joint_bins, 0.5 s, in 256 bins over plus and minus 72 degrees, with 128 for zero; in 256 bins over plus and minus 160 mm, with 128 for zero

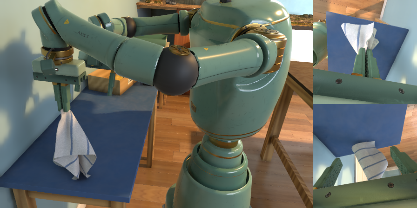R joints 91 16 -77 92 106 -91 29, 530 43 217, 15 39 -91, -95 31 -2, 100. L joints 99 33 -76 75 131 -127 -22, 596 225 253, 1 0 -100, 95 -32 1, 3. Torso joints 265. Base. Camera 490 824 555, -20 -87 -44, -98 19 6

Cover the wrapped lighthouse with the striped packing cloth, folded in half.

123 130 130 131 122 134 125 238 133 128 127 127 133 124 130 14 128 128 128 128
